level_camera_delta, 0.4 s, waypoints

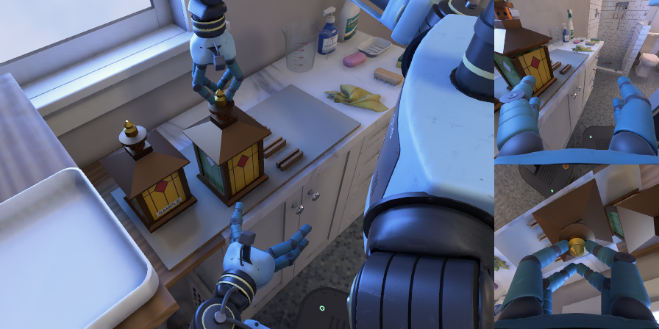R -84 423 589, 0 100 -1, -97 0 -26, 18, tips 19 -17 130, 19 18 131, -19 5 127, -19 -5 127. L 12 549 335, 39 24 89, 91 0 -40, 112, tips 19 66 131, 19 -66 131, -19 -66 131, -19 66 131. Base. Camera 700, -4 74 67, 100 6 0

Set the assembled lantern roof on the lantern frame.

R500505501500497500485t500517493i499470485m500485491r500515491 L500500500 B500500500
